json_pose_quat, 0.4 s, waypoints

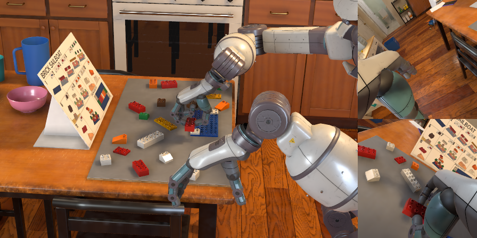R 687 -68 63, 1 0 -100, 100 -9 1, 13, tips 24 34 133, 26 80 136, 9 54 83. L 622 595 228, 0 0 -100, -100 0 0, 119, tips 21 13 152, 30 -130 154, 6 -130 154. Base. Camera 633 1671 969, 5 -89 -45, -100 -6 1
{"right": {"position": [0.687, -0.068, 0.063], "rotation": [0.001, 0.738, 0.674, 0.004], "gripper": 0.013, "thumb": [0.024, 0.034, 0.133], "index": [0.026, 0.080, 0.136], "middle": [0.009, 0.054, 0.083]}, "left": {"position": [0.622, 0.595, 0.228], "rotation": [0.001, 0.707, -0.707, 0.001], "gripper": 0.119, "thumb": [0.021, 0.013, 0.152], "index": [0.030, -0.130, 0.154], "middle": [0.006, -0.130, 0.154]}, "base": [0.000, 0.000, 0.000]}

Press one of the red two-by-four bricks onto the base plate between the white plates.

{"right": {"position": [0.645, -0.145, 0.057], "rotation": [-0.006, 0.712, 0.703, 0.000], "gripper": 0.000, "thumb": [0.025, 0.045, 0.129], "index": [0.028, 0.068, 0.131], "middle": [0.009, 0.055, 0.079]}, "left": {"position": [0.621, 0.594, 0.229], "rotation": [0.000, 0.707, -0.707, 0.000]}}
